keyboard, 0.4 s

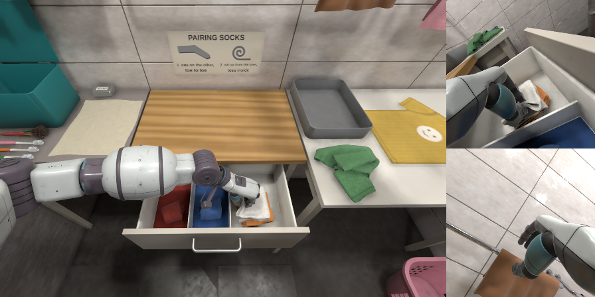R 323 61 655, -1 65 76, 0 -76 65, 52, tips 21 22 153, 30 94 155, 6 94 155. L 81 705 296, 9 100 0, -100 9 -3, 0, tips 23 -43 154, 29 -65 155, 6 -63 154. Base. Head 0 52. Camera 1403, 0 79 61, 100 0 0

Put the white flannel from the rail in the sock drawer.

L> d5 f1 s3 x1
